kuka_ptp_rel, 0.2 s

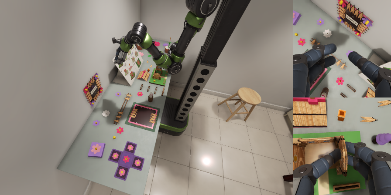R joints -66 -31 112 -11 -41 147, 261 -27 103, 50 -13 -86, 2 -99 16, 0, tips 0 -8 144, 12 9 146, -12 7 146. L joints 33 5 136 40 -104 104, 482 399 421, 43 30 -85, 57 -82 0, 20, tips 0 19 145, 12 -18 147, -12 -18 147. Torso joints 816. Base. Camera 143 1017 935, 13 -60 -79, -96 -27 5

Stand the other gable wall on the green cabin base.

R: PTP_REL {A1 0.08, A2 0.05, A3 -0.68, A4 -0.06, A5 0.63, A6 0.06}
L: GRIP(19.7)
